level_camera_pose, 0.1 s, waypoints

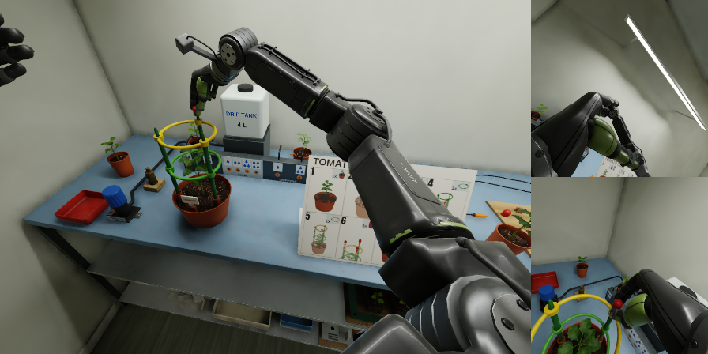R -193 240 582, -40 92 -4, -48 -17 86, 15, tips 14 32 125, 18 63 127, 3 61 127, -10 40 66, -22 39 60. L -253 42 203, 98 -7 19, 20 34 -92, 96, tips 15 12 123, 21 -106 124, 4 -106 125, -13 -107 122, -28 -104 102. Base. Head -30 40. Camera 1422, 0 64 77, 100 0 0
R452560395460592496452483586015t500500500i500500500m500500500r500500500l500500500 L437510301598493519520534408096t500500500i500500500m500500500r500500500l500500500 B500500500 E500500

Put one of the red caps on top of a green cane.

R452560395460592496452483586000t500502500i501499500m500499499l500500499 L436511301 B500501500 E502498
